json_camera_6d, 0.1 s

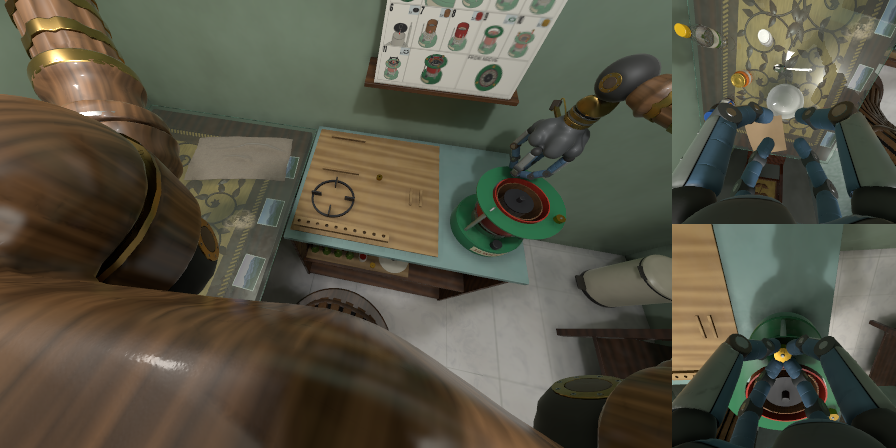R 582 -174 707, 0 42 91, 51 78 -36, 18, tips 0 -21 179, 18 1 178, -4 17 177, -19 4 178. L -694 -7 384, -1 42 91, 69 -66 31, 50, tips 0 35 179, 35 0 178, 0 -34 179, -35 0 179. Base. Camera 1556, 0 -42 -91
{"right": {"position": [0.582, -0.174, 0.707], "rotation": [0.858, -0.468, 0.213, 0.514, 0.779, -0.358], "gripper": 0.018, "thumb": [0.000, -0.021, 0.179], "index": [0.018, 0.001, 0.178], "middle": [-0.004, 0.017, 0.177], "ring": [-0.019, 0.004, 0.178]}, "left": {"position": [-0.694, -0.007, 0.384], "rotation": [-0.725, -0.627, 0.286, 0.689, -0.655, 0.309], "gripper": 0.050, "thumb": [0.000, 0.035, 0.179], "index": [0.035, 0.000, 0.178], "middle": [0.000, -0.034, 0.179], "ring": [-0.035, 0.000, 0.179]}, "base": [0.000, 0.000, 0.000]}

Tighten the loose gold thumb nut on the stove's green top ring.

{"right": {"position": [0.580, -0.174, 0.706], "rotation": [0.875, -0.440, 0.200, 0.484, 0.795, -0.366], "gripper": 0.003, "thumb": [0.001, 0.004, 0.163], "index": [-0.014, 0.005, 0.156], "middle": [-0.005, -0.009, 0.160], "ring": [0.014, -0.015, 0.154]}, "left": {"position": [-0.695, -0.007, 0.384], "rotation": [-0.725, -0.627, 0.287, 0.689, -0.656, 0.308], "gripper": 0.050, "thumb": [0.000, 0.035, 0.179], "index": [0.035, 0.000, 0.179], "middle": [0.000, -0.035, 0.179], "ring": [-0.034, 0.001, 0.179]}, "base": [0.000, 0.000, 0.000]}
